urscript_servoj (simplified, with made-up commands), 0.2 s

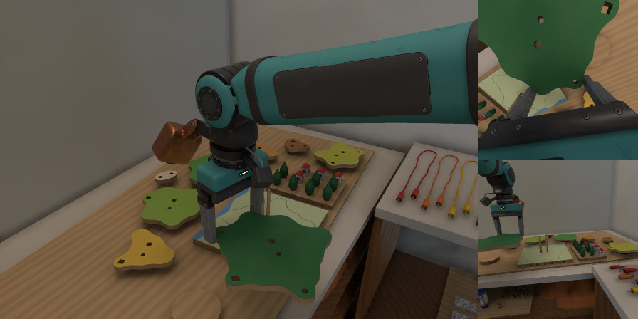R joints -12 0 108 0 72 4, 629 120 88, 0 0 -100, -14 99 0, 92. Camera 184 407 503, 73 -49 -49, -56 -83 -1
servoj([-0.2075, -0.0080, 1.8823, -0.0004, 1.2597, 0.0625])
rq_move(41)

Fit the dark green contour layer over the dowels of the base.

servoj([-0.1906, -0.0084, 1.8830, 0.0000, 1.2693, -0.3036])
rq_move(63)
